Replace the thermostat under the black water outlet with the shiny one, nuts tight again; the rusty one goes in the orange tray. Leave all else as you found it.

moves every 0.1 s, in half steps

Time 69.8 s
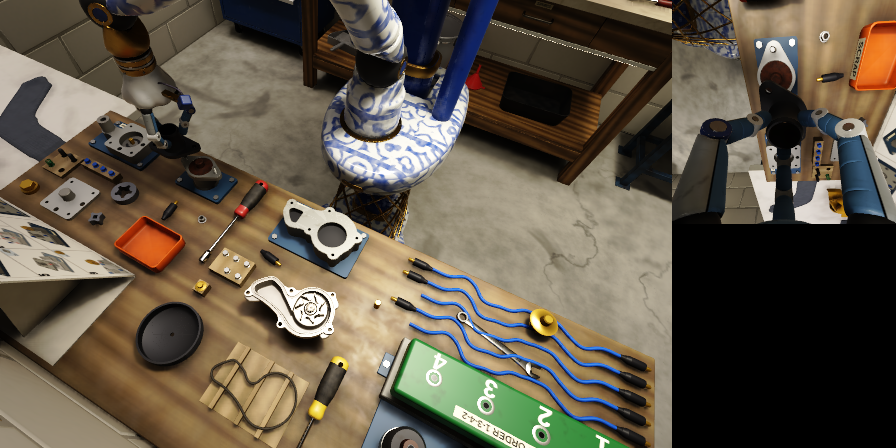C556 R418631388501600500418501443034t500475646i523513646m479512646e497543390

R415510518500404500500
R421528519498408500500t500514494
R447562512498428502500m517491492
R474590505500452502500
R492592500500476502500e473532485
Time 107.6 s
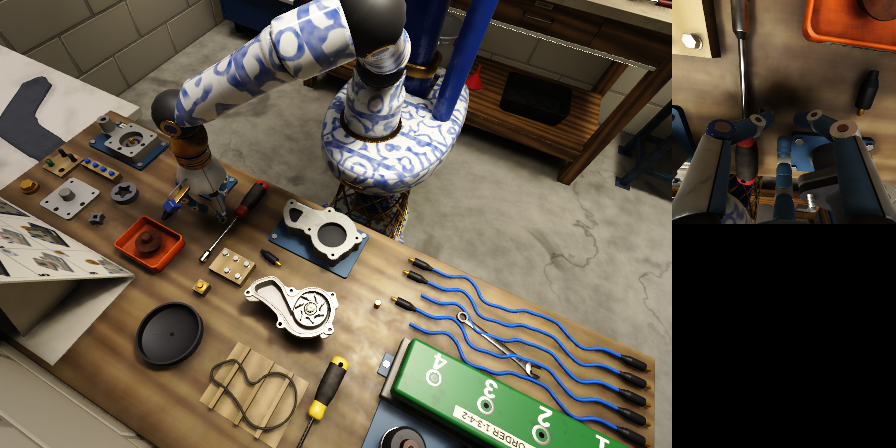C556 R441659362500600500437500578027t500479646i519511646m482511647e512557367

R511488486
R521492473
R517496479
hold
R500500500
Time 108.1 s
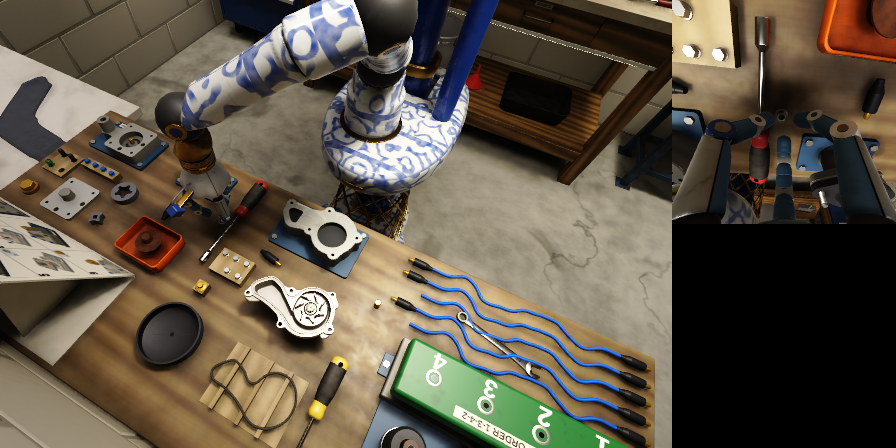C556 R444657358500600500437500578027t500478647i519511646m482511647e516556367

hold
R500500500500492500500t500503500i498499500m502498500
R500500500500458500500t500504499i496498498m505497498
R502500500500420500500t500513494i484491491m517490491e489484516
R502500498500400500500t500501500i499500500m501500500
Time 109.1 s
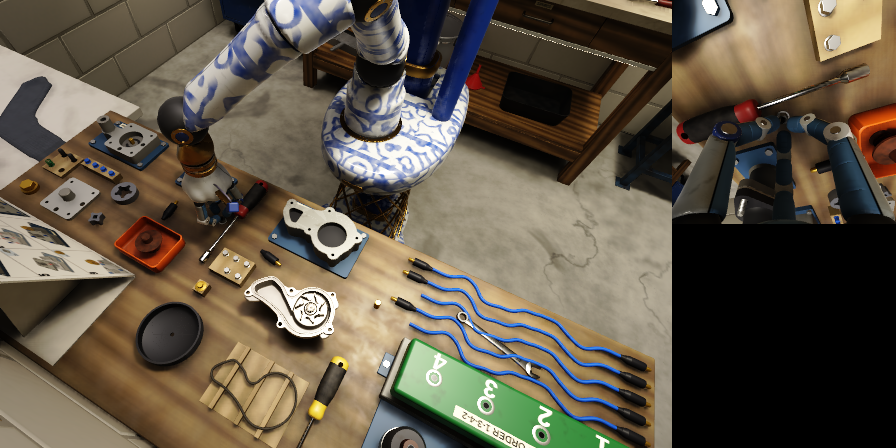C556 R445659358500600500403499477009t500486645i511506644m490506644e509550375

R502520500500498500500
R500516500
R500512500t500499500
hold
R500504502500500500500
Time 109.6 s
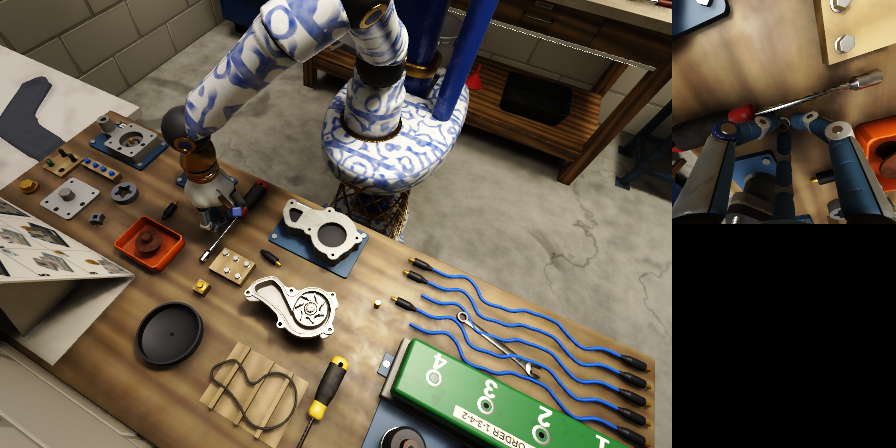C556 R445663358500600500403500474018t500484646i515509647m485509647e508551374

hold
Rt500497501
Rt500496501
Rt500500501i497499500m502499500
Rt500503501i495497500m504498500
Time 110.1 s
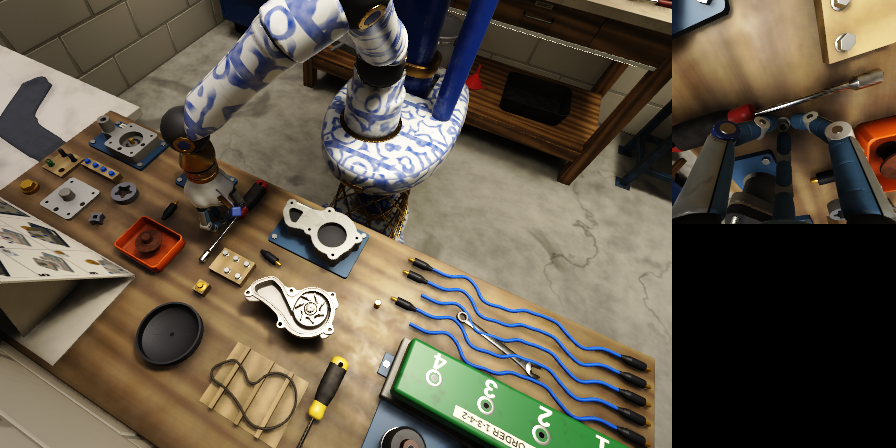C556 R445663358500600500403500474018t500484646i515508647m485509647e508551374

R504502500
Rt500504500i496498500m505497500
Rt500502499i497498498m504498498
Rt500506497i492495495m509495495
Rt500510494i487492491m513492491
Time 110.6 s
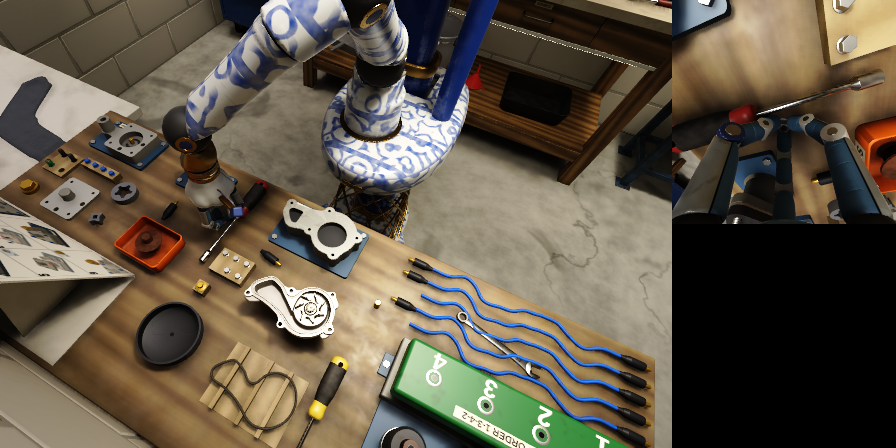C556 R445664358500600500403500474009t500487646i510506646m489507646e508551374

R500502500m512493492
Ri488493493m512493493
hold
hold
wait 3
R498498500
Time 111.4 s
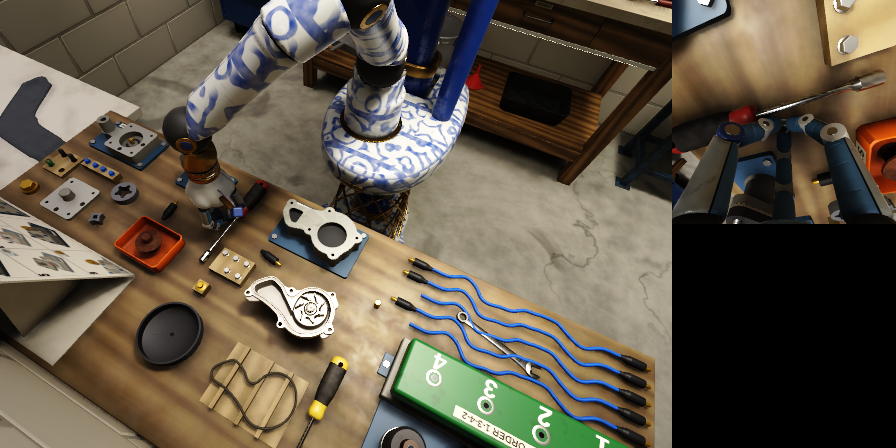C556 R445664358500600500403500474008t500488646i510506646m489506646e508551374

R498482500
R500462500e516488509
R502430502e525476519
R500406504500504500500
R493402528500528500500
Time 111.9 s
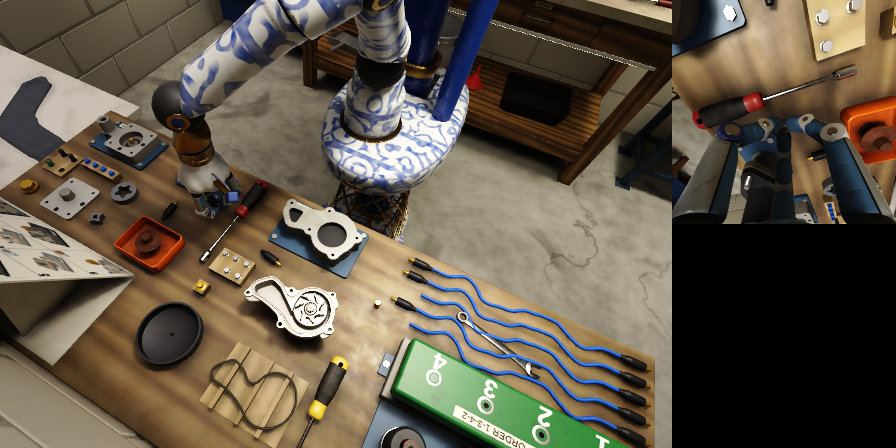C556 R445650358499600499403499475008t500488646i510506646m489506646e513546378

R487414558502556498500
R482446585502568498500
R480482595500566500500
R483516575500554500500
R490534544502536500500e485516481
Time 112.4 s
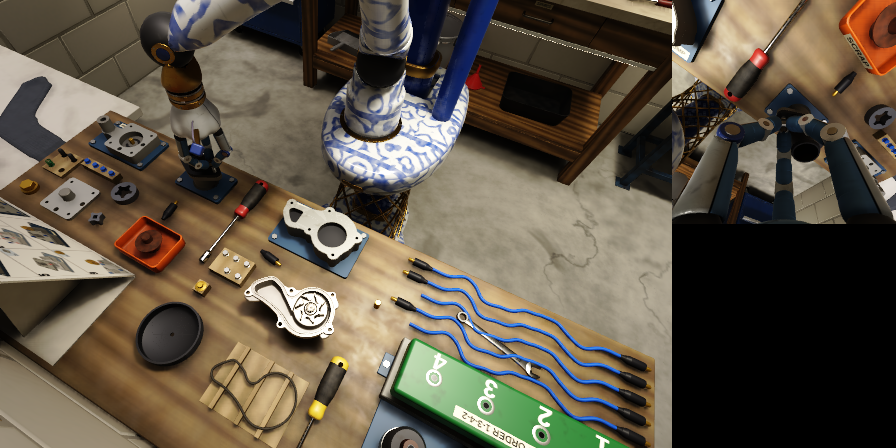C556 R441639378500600499404500528008t500488646i510506646m489506646e513541385

R495526518502518500500
R498510506
hold
hold
R500502498
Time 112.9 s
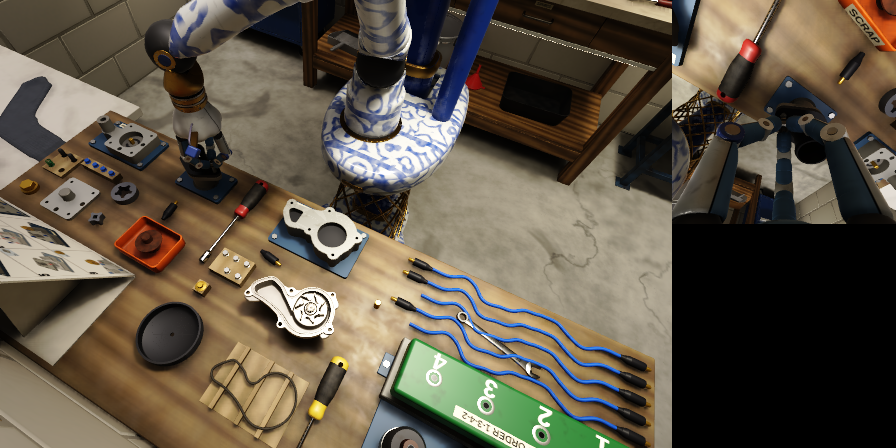C556 R440643380500600500407500536008t500488646i510506646m489506646e512542383

R502504496
R500504496
R500504498
hold
hold
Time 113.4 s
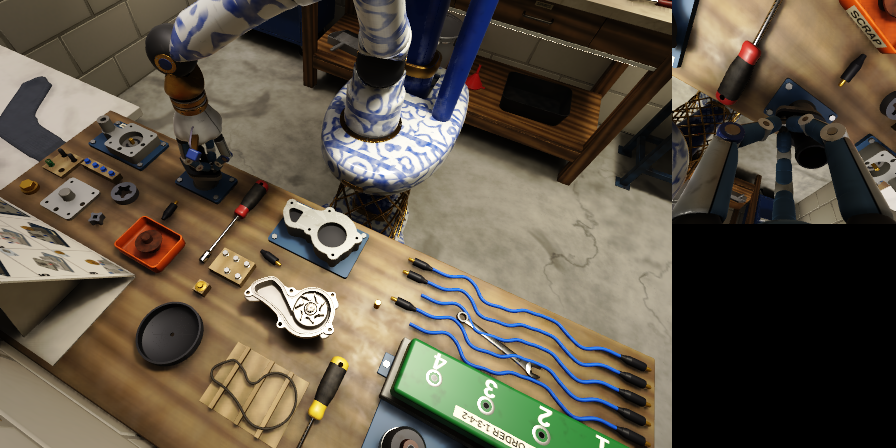C556 R440644380500600500407500536008t500488646i510506646m489506646e512543383

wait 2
R500500502
R500502502
R500506502
R500510500
R500510500500502500500
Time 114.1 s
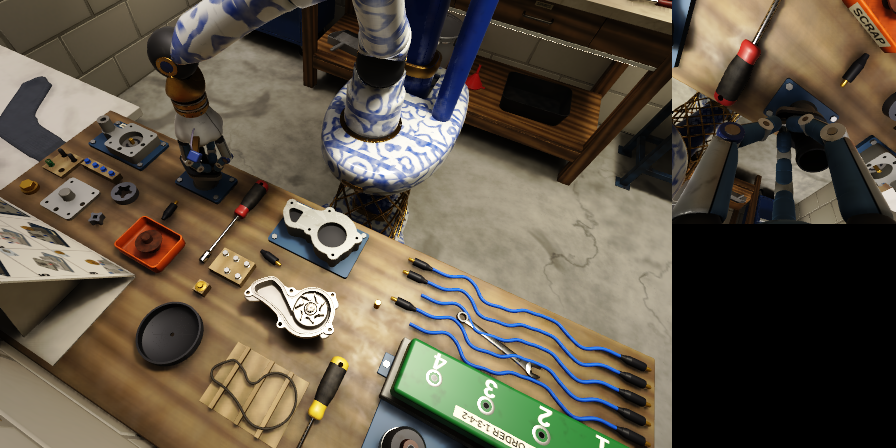C556 R440645380500600500407500536008t500488646i510506646m489506646e511543382

R500506500500514500500
R500500500500526500500
R500500500500532500500
R500500500500530500500
R500500500500518500500
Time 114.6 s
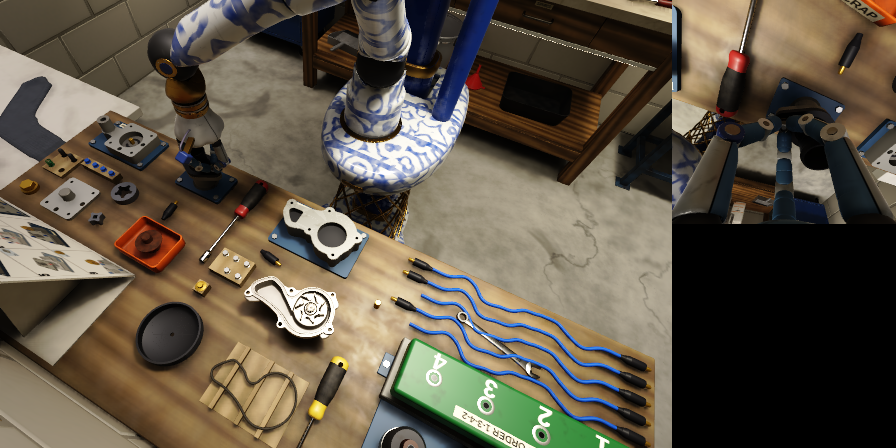C556 R440646380500600500416500555008t500488646i510506646m489507646e512545380

hold
hold
R500500500500502500500t500507497i491495495m509494495
Rt500502499i497498498m503498498
Rt500499500i501500500m499500500
Rt500499500i501501500m499501500
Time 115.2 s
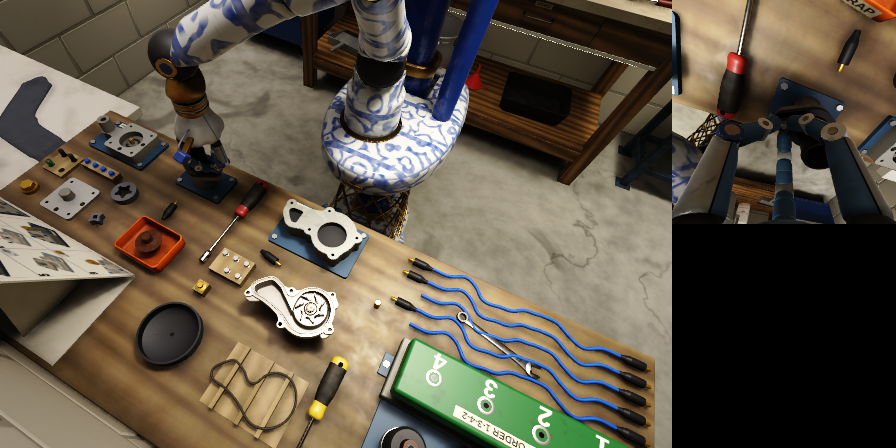C556 R440646380500600500418500558010t500487646i511506646m489507646e512545380

R500500500500492500500t500498500i501501500m498501500
R500500500500484500500t500498500i502501500m498501500
R500500500500480500500t500494500i506503500m495503500
R500500500500482500500t500489500i511506500m490505500
R494498504500488500500t500484501i514509501m486508501
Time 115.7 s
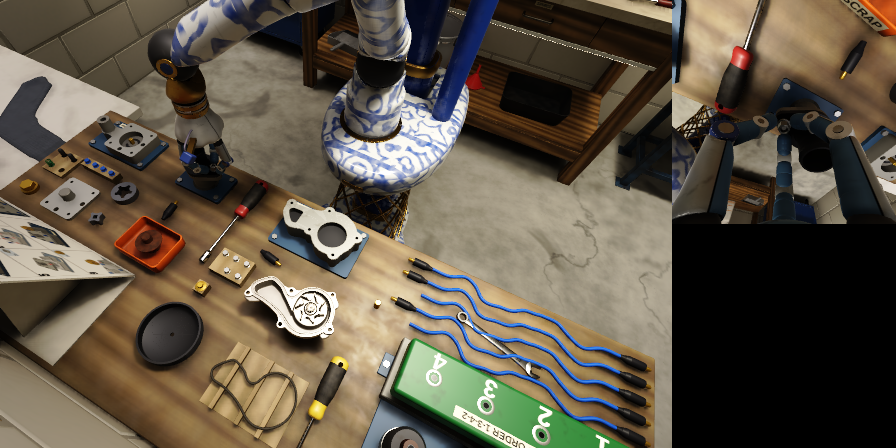C556 R440646380500600500412500547022t500480646i517509646m483510646e511544381

R488498509t500482501i516510501m484509501
R479500517t500481500i517510500m483510500
R473500521t500481500i517510500m483510500
R481500515t500485500i515508500m485508500
R494500506
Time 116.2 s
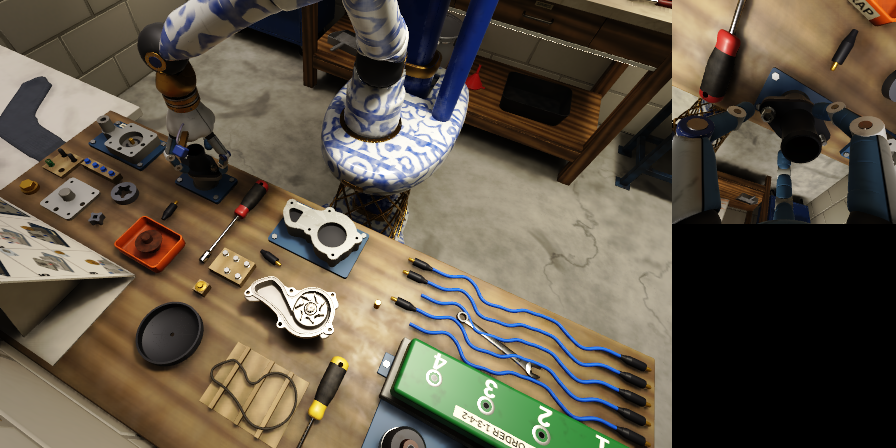C556 R435646384500600500411500545078t500452647i540523647m459524647e507545382

Rt500496500
hold
R498498504e500506492
R485498523e486506497
R472500539502502500500
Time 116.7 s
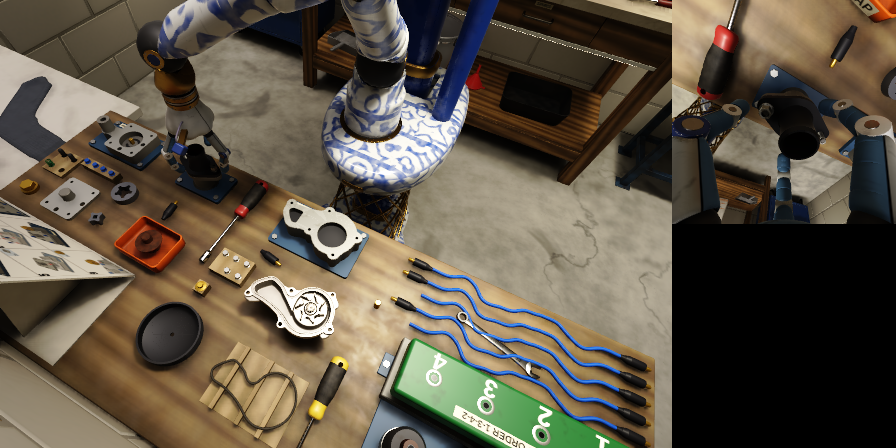C556 R434645386500600500411500545088t500448647i545526647m455526647e506546381

R473500521
R484500491500500500500
R491500478
R489500477
R481500481
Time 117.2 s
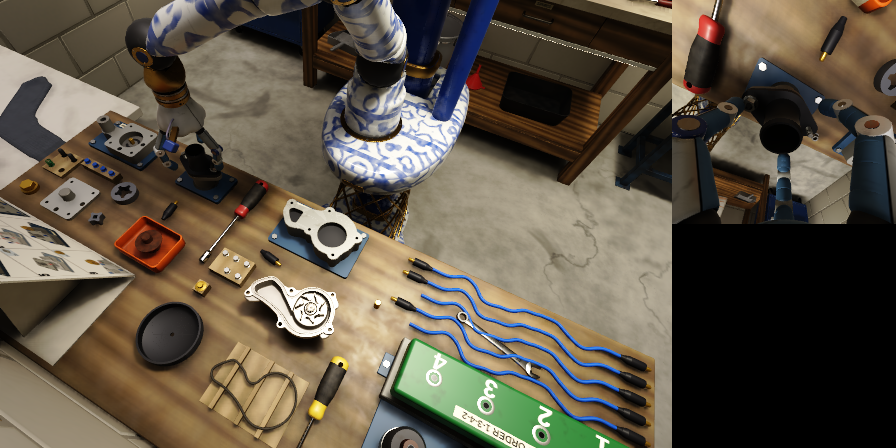C556 R430646387501600500410500544091t500443647i545526647m455526647e502548380

R479500487t500507500
R481498485t500510500
R493498482t500511500
R526500495t500510500
R553500516t500501500
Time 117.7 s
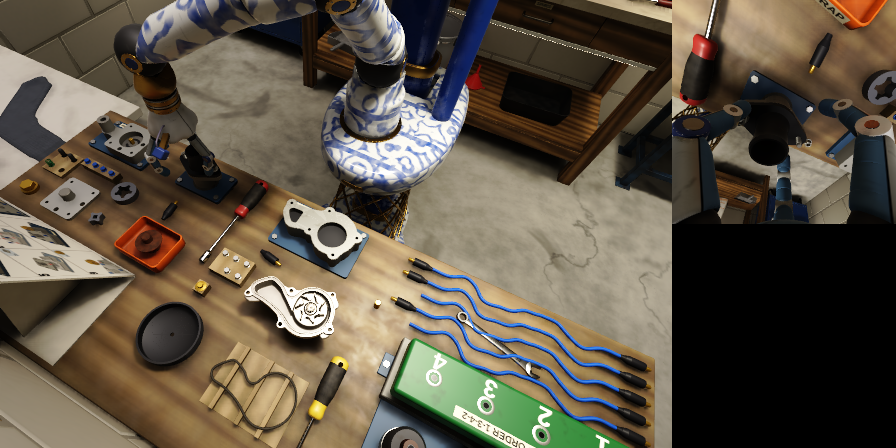C556 R429646382500600500411500545086t500451647i545526647m455526647e502549379

R532498537t500497500
R492500546
R477502519
R484500489
R491500478t500499500
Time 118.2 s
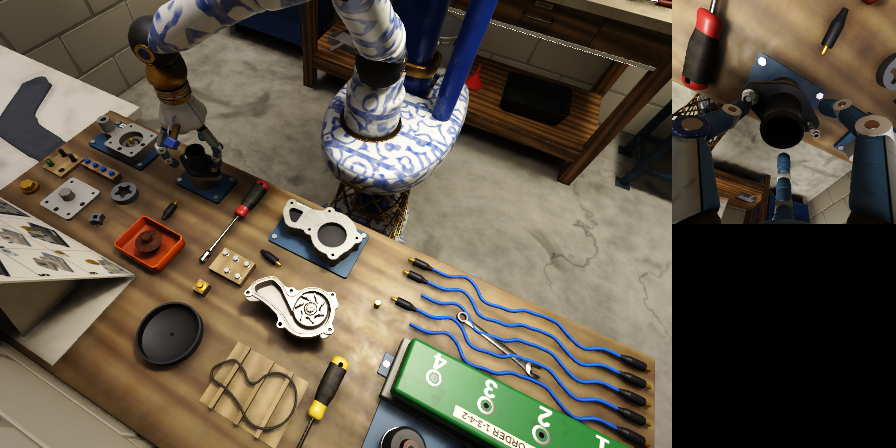C556 R430646388500600500411500545088t500448647i545526647m455526647e502547382

R489500475
R481500477
R477500485t500506500
R481500485t500509500
R493498482t500511500
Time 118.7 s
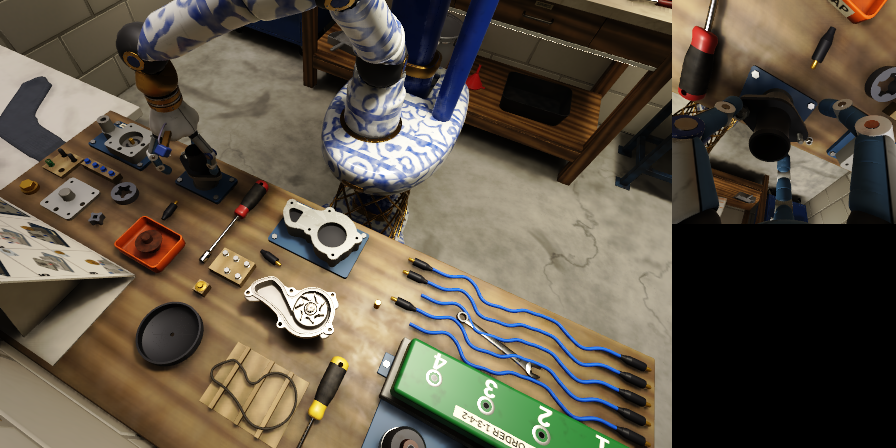C556 R427646383500600500411500545092t500442646i545526647m455526647e501549380

R526498495t500510500e526492497
R551500516t500502500
R530500535t500498500
R492500544
R477500519t500498500
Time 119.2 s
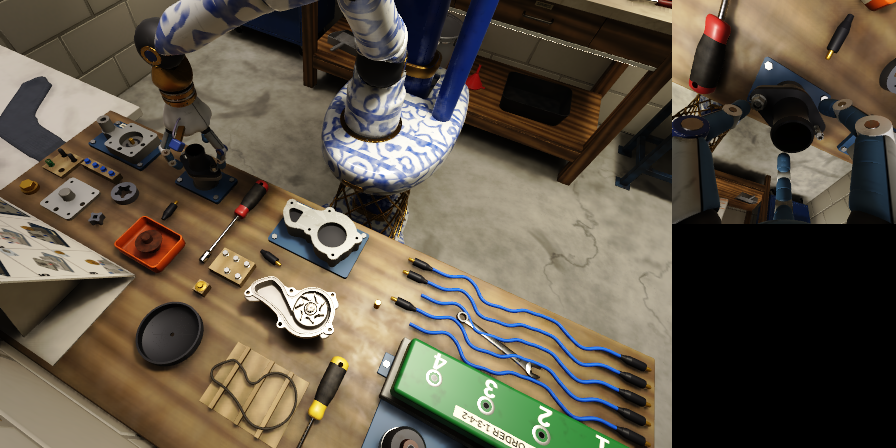C556 R433646387500600500411500545087t500449646i545526647m455526647e504546382

R484500489
R491500478
R489500475
R481500477
R477500485
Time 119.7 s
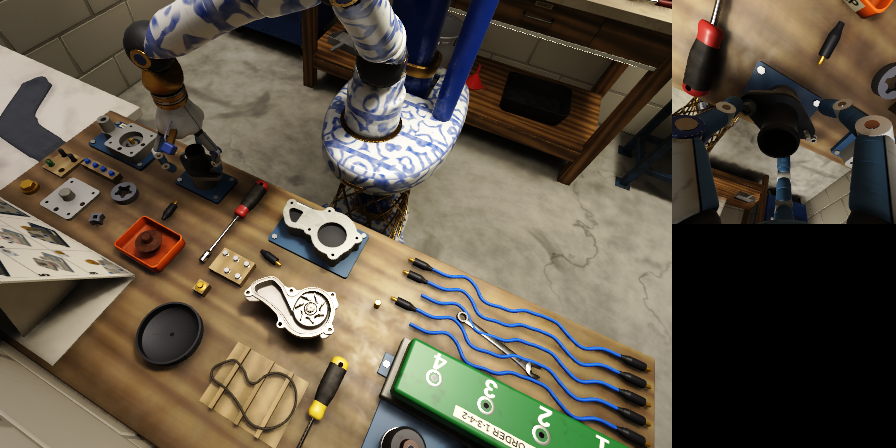C556 R429646385501600500410500544093t500441646i545526647m455526647e502548380

R481500485t500509501
R493498482t500511501
R526500495t500510500
R553500516t500502500
R532498537t500498500
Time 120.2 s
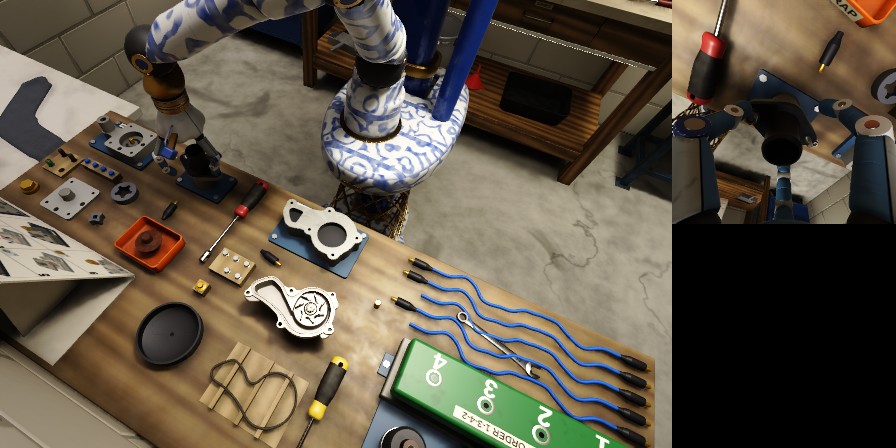C556 R432646383500600500411500545086t500451647i545526647m455526647e505547381

R492498546t500497500
R477502519
R485500487
R491498478e497514482
R487500477
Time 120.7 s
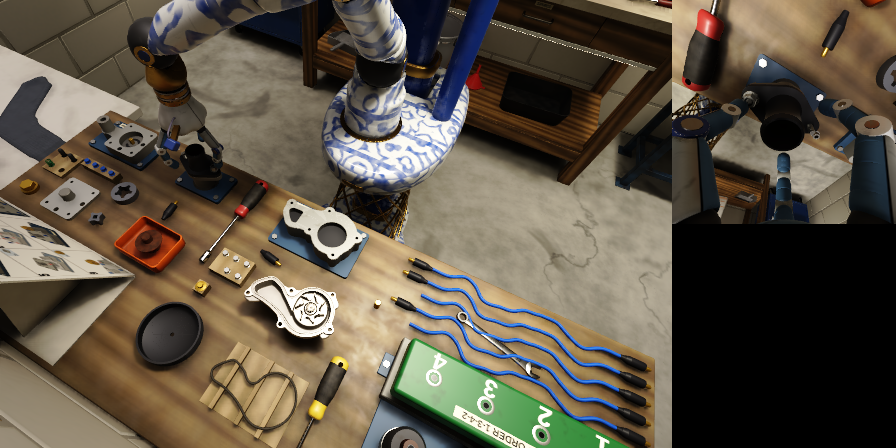C556 R430646388501600501410500545090t500446647i545526647m455526647e502547381

R481500479
R477500485t500506500
R481500485t500509500
R493500482t500511500
R526500495t500510500
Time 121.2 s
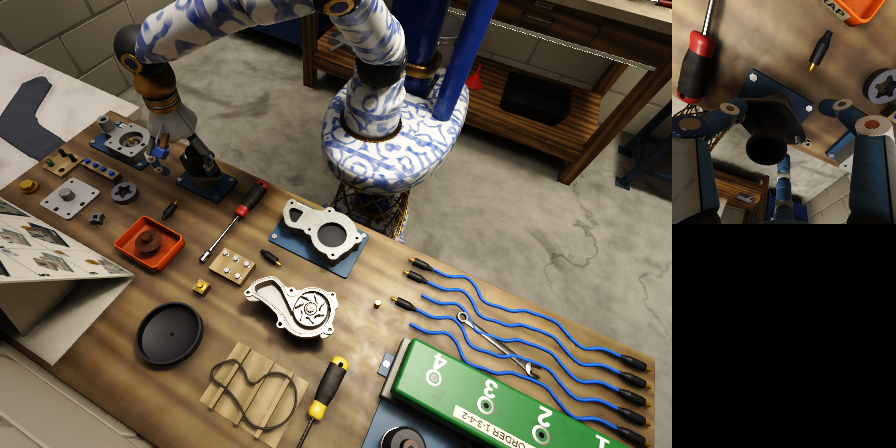C556 R427646382500600500411500545088t500448647i545526647m455526647e501550379

R551498516t500502500
R530498537t500498500
R492500544t500497500
R477502519
R484500489
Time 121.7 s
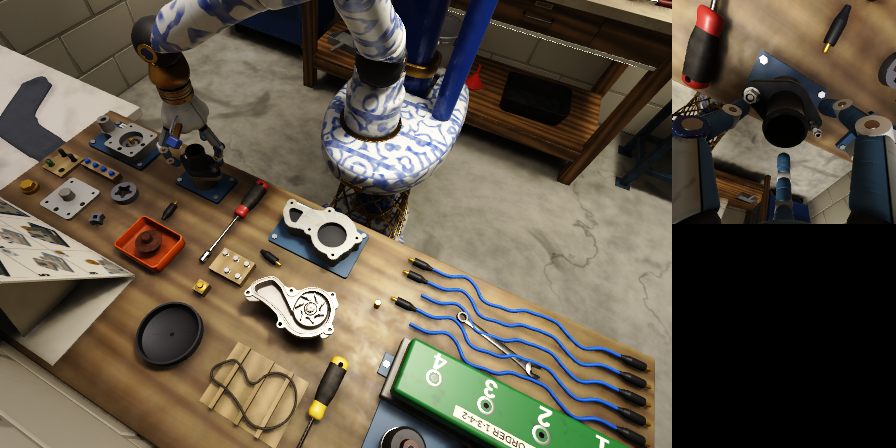C556 R430646389500600500411500546088t500448647i545526647m455526647e503546382

R491498478
R489498475
R481500477
R477500485t500506500
R481500485t500509500
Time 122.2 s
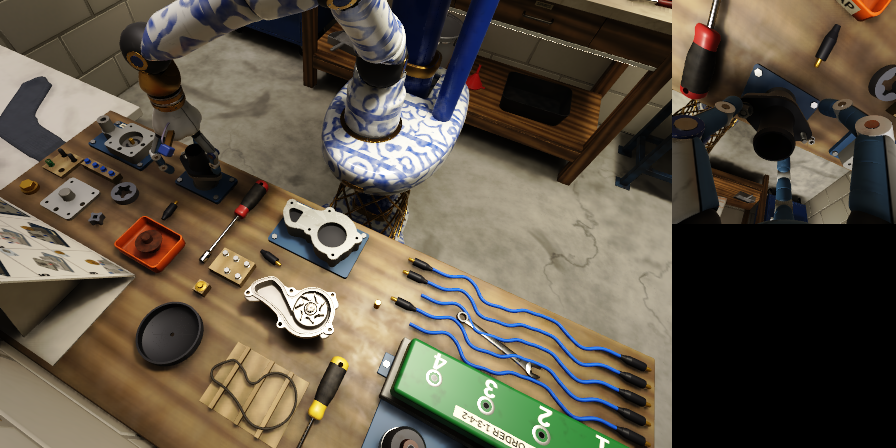C556 R428646384501600500410500545093t500440646i545526647m455526647e501549380

R493500482t500511500
R526500495t500510500
R551498516t500502500
R530498537t500498500e519482513
R492500544t500497500
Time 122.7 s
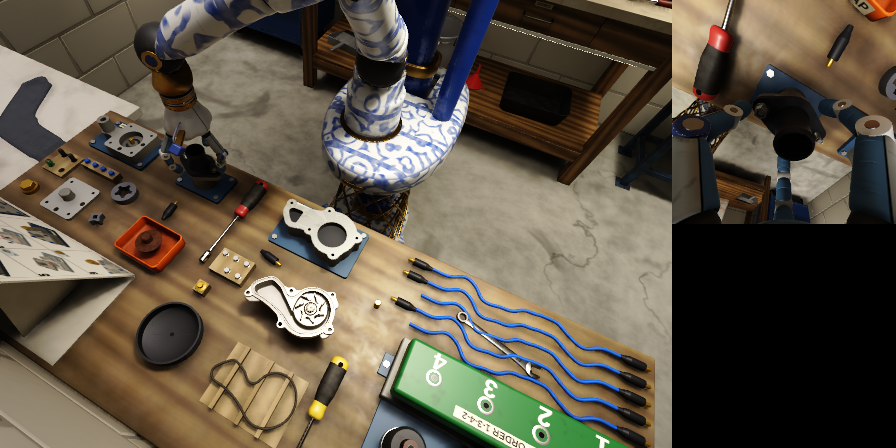C556 R433646386500600500411500545087t500450646i545526647m455526647e505546381

R477502519
R484500489
R491500478
R489500475
R481500477
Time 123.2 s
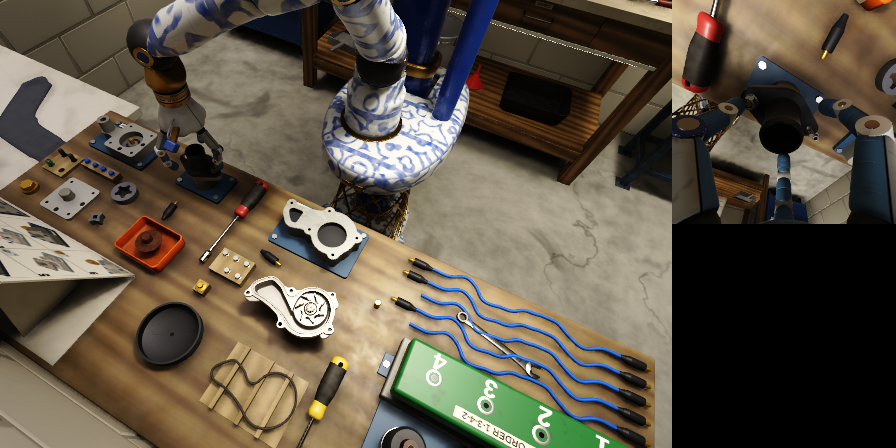C556 R430646386501600500410500544092t500442646i545526647m455526647e502548380

R477500485t500506501
R481498485t500509501
R493498482t500511501
R528500495t500510500
R556500512t500502500
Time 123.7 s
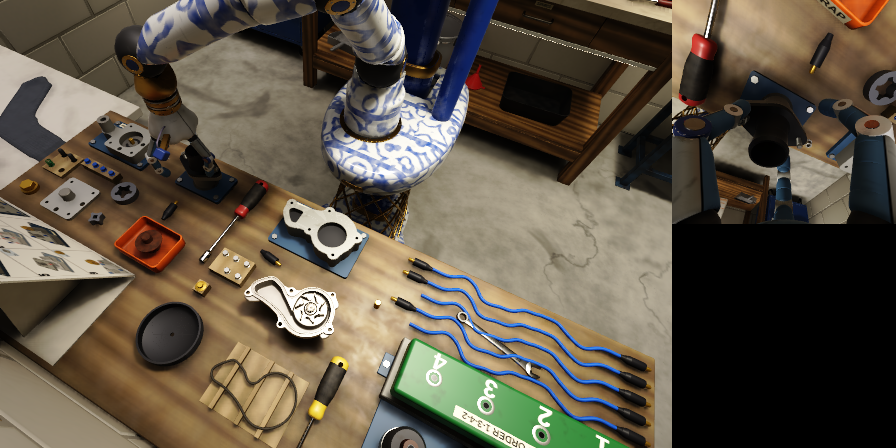C556 R429646382500600500411500545086t500450647i545526647m455526647e502549379

R543500514t500498500
R516500507
Rt500497500
hold
hold
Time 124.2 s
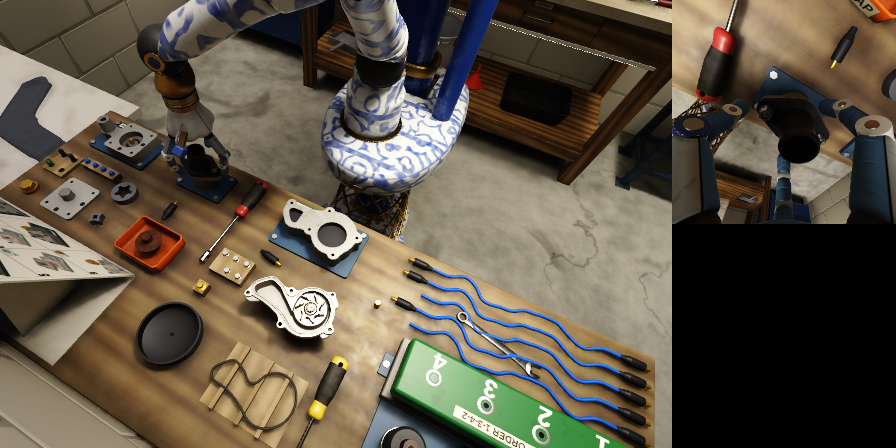C556 R434646384500600500411500545088t500448647i545526647m455526647e506545381

hold
R485500523
R474500541
R477500521
R484500489
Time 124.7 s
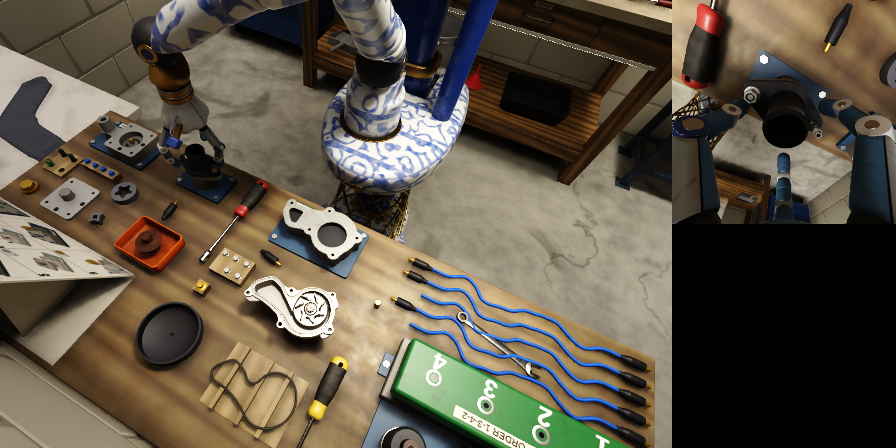C556 R431646389500600500411500545088t500448647i545526647m455526647e503546382

R489500475
R489498477
R483500479t500504499
R479500487t500508499
R481500485t500510500
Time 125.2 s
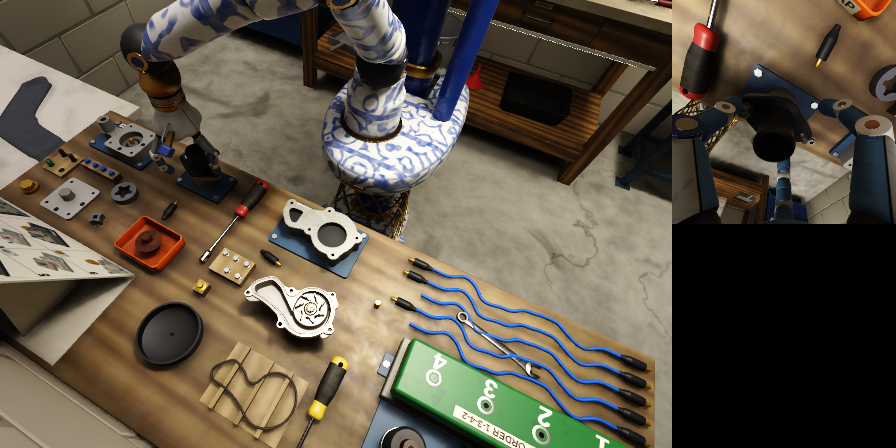C556 R428646384501600500411500545093t500440646i545526647m455526647e501549380

R493498482t500512500
R526498495t500510500e526492497
R551500516t500502500
R530500537t500497500
R492500546
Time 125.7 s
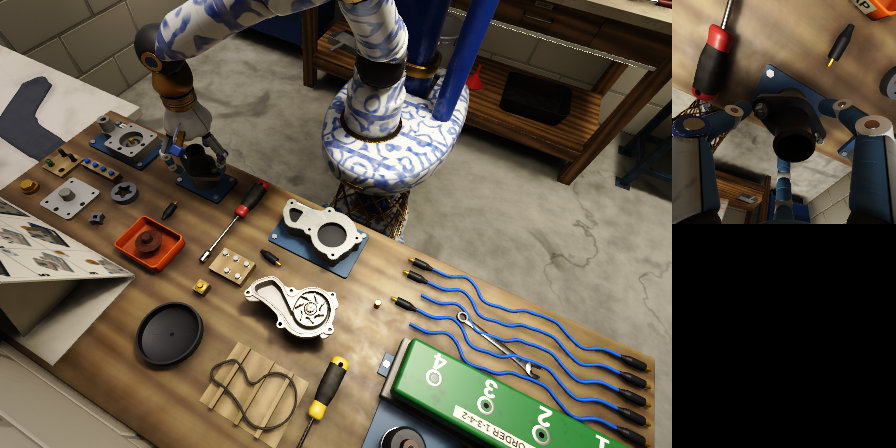C556 R433646386500600500411500545086t500451646i545526647m455526647e505546381

R477500519t500497500
R485500487
R491500478
R489500475
R481500477
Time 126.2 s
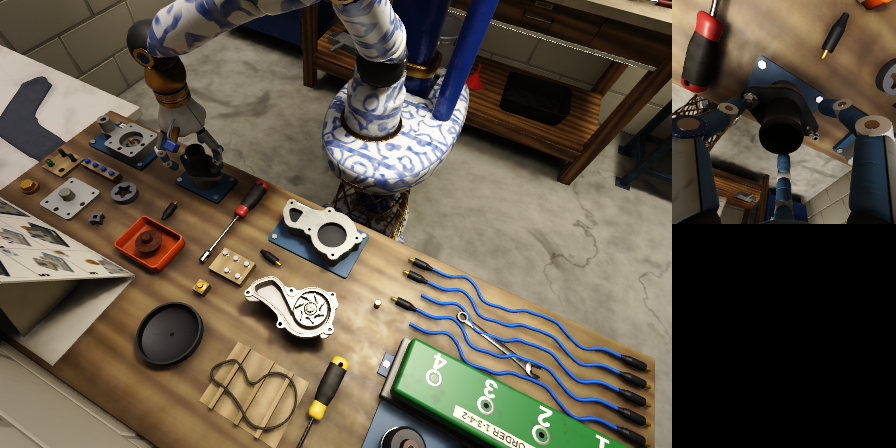C556 R430646386501600500410500544092t500442646i545526647m455526647e502548381

R477500485
R481500485t500509501
R493498482t500511501
R526500495t500510500
R553500516t500502500
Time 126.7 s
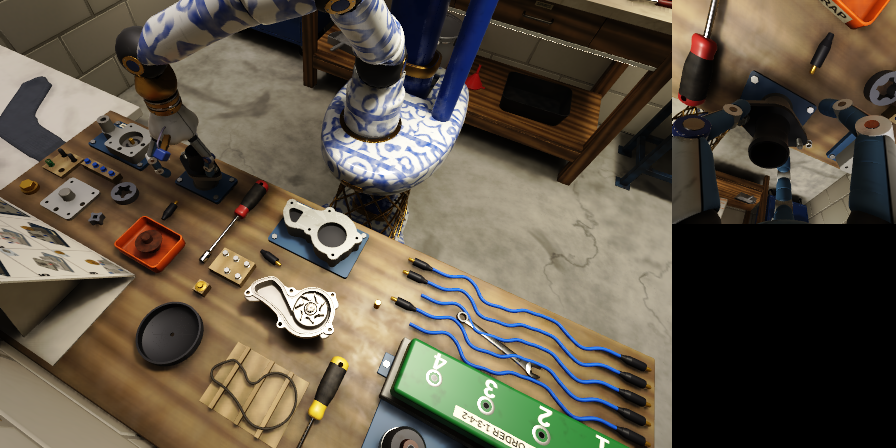C556 R429647382500600500411500545087t500450647i545526647m455526647e502549379

R530498537t500498500
R492498544
R477500519e482510495
R484500489t500499500
R489500477
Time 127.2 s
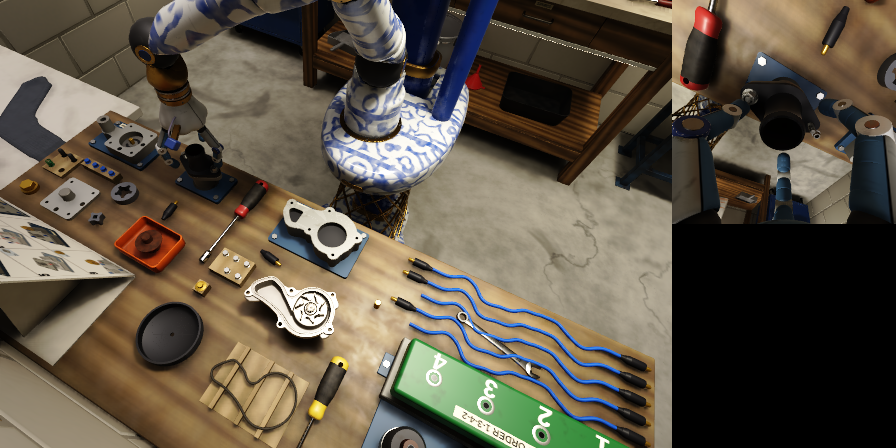C556 R430646389500600500411500545088t500448647i545526647m455526647e502547381

R489500475
R481500477
R477500483
R481500485t500509500
R493500482t500511500
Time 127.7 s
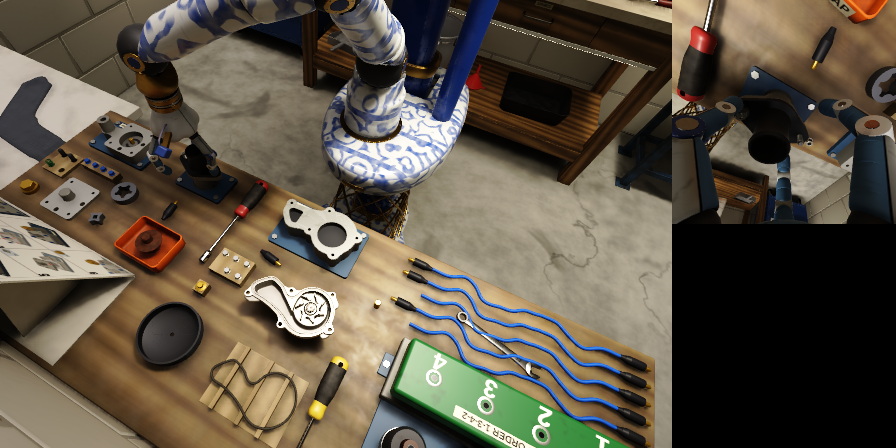C556 R427646384501600500411500545093t500441647i545526647m455526647e501550379

R526500495t500510499
R551500516t500503500
R530498537t500498500
R492500544
R477502519t500497500
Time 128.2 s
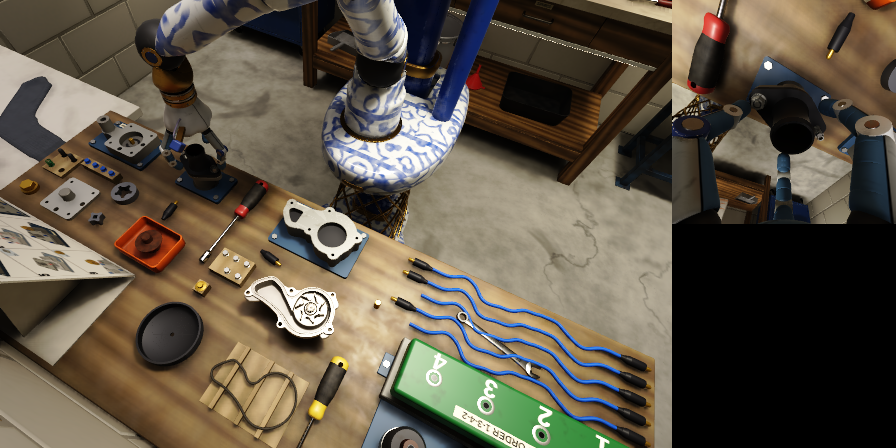C556 R432646389500600500411500545087t500449647i545526647m455526647e504546382

R484500489
R491498478
R489498475
R481500477
R477500485t500506500
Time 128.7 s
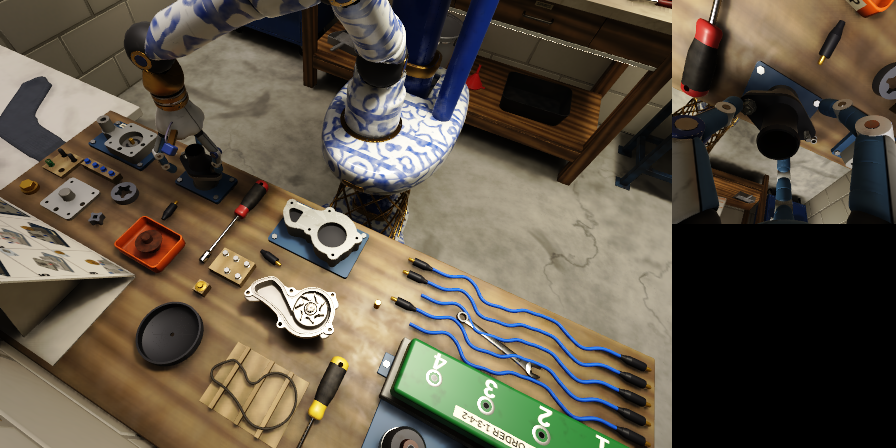C556 R429646385500600500410500544093t500440646i545526647m455526647e501548380

R481500485t500509501
R493500482t500511501
R526500495t500510500
R551500516t500502500e542476510
R530498537t500498500e519482513
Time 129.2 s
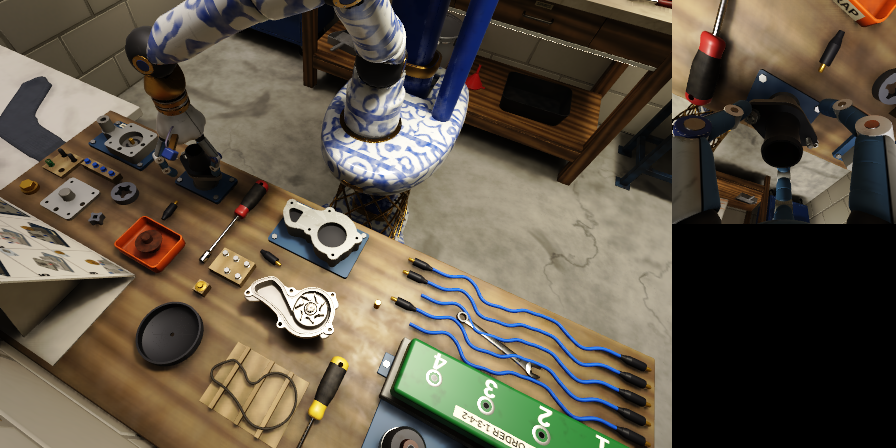C556 R432647384500600500411500545086t500451647i545526647m455526647e505547380

R492498544
R477500519
R484500489t500499500
R491500478
R489500475
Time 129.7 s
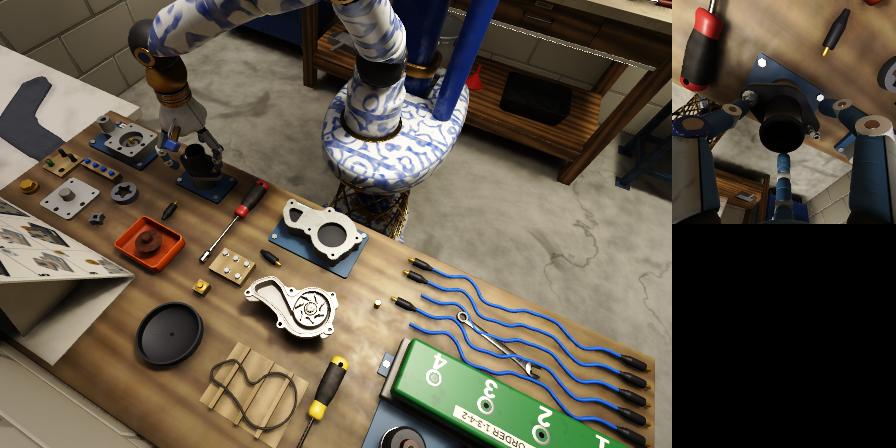C556 R430646388501600501410500545089t500447647i545526647m455526647e502547381

R481500477
R477500485
R481500485t500509500
R493500482t500510500
R526500495t500509499
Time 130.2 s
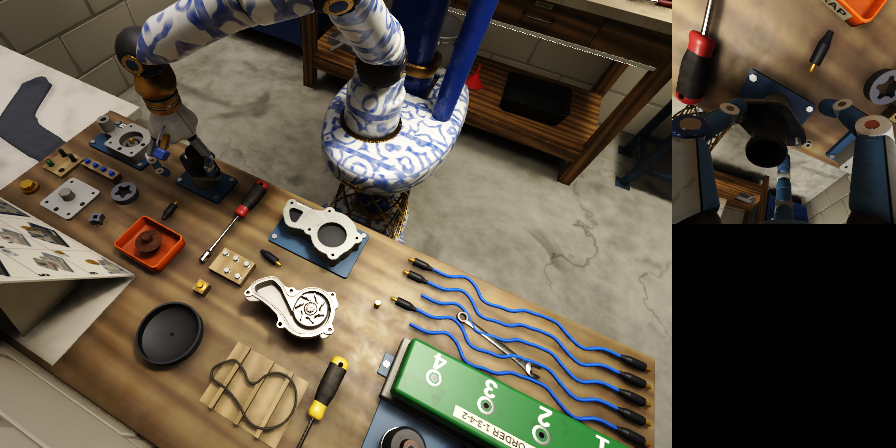C556 R427647382500600500411500545088t500448647i545526647m455526647e500550379

R551498516t500502500
R530498537t500499500
R492500544t500498500
R477502519t500498500
R484500489
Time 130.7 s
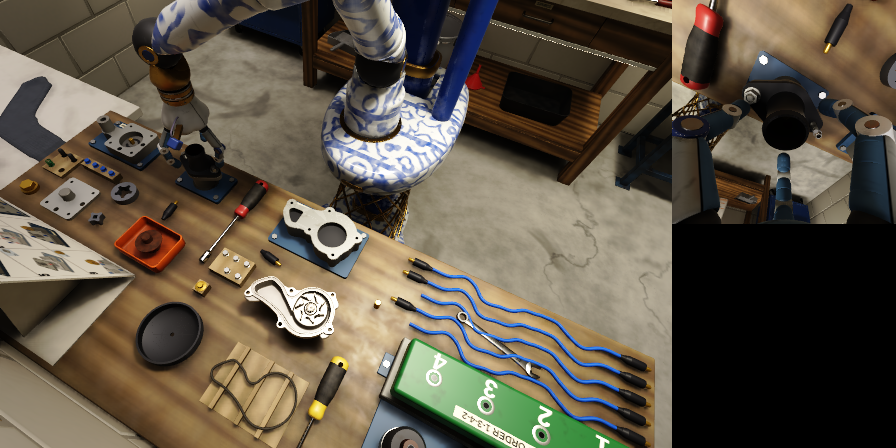C556 R430647389500600500411500545088t500449646i545526647m455526647e502546382

R491498478
R489500475
R481500477
R477500485t500506500
R481500487t500509500e493514486
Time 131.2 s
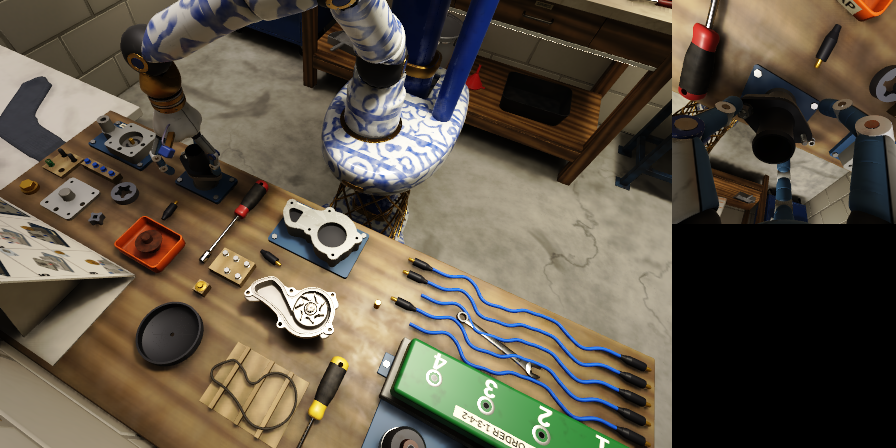C556 R428647384501600500410500544093t500441646i545526647m455526647e501549380

R493498484t500510500
R526500495t500510500
R554500512t500503500
R543500514t500499500
Rt500497500
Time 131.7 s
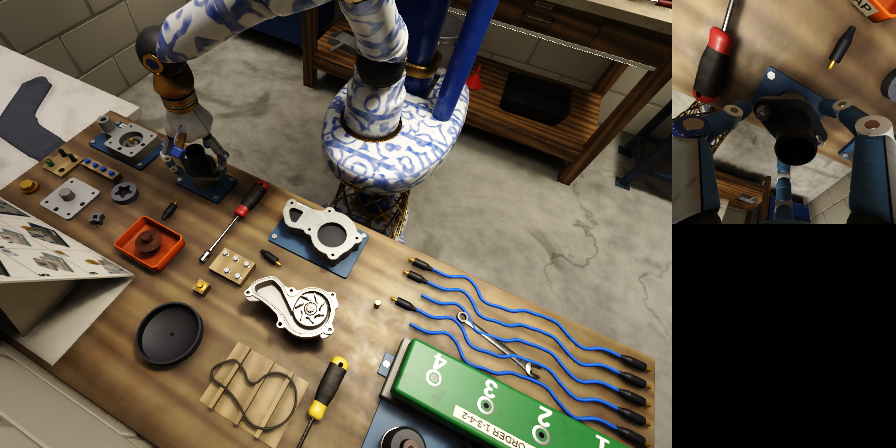C556 R434647384500600500411500545086t500451646i545526647m455526647e506546381

hold
hold
R487498523
R474498539
R475500521
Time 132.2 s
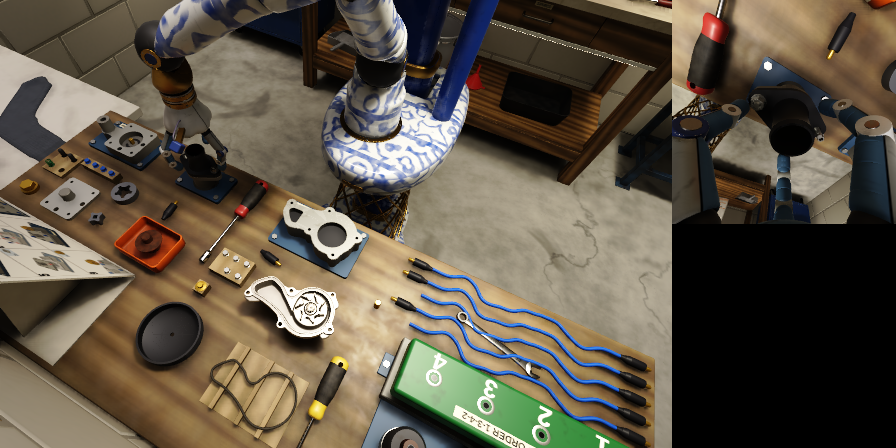C556 R431647388500600500411500545088t500448646i545526647m455526647e503546382

R484500489
R491500476
R489500475
R481500479
R477500487t500507501
